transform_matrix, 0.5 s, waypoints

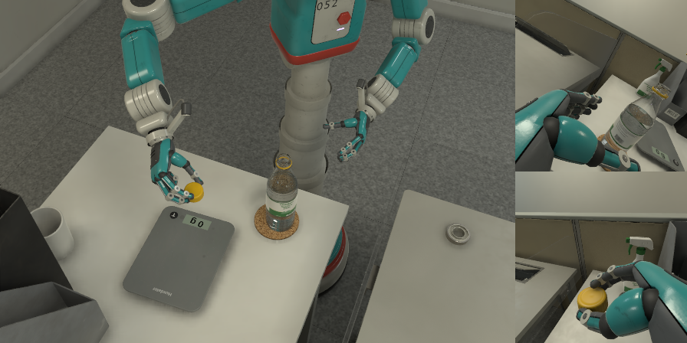R 383 -405 1059, 63 54 -56, 67 -74 3, 24, tips 10 13 82, 16 44 83, 4 48 82, -7 28 37, -15 27 34. L 259 -73 917, -7 -98 -20, -99 5 9, 63, tips 10 8 81, 14 -69 82, 3 -70 83, -8 -70 80, -19 -69 68. Camera 901 -505 1732, -59 24 -77, 37 93 0
right matrix: 0.401 0.667 0.628 0.383 0.395 -0.745 0.538 -0.405 0.826 0.032 -0.562 1.059; gripper: 0.024; thumb: 0.010 0.013 0.082; index: 0.016 0.044 0.083; middle: 0.004 0.048 0.082; ring: -0.007 0.028 0.037; little: -0.015 0.027 0.034
left matrix: 0.074 -0.995 -0.071 0.259 -0.205 0.054 -0.977 -0.073 0.976 0.087 -0.200 0.917; gripper: 0.063; thumb: 0.010 0.008 0.081; index: 0.014 -0.069 0.082; middle: 0.003 -0.070 0.083; ring: -0.008 -0.070 0.080; little: -0.019 -0.069 0.068

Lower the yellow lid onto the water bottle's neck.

right matrix: 0.007 0.977 0.214 0.353 0.539 -0.184 0.822 -0.329 0.843 0.109 -0.527 1.028; gripper: 0.009; thumb: 0.011 0.031 0.077; index: 0.015 0.039 0.081; middle: 0.004 0.036 0.078; little: -0.014 0.027 0.034
left matrix: -0.011 -0.990 -0.140 0.292 -0.172 0.140 -0.975 -0.137 0.985 0.013 -0.172 0.911
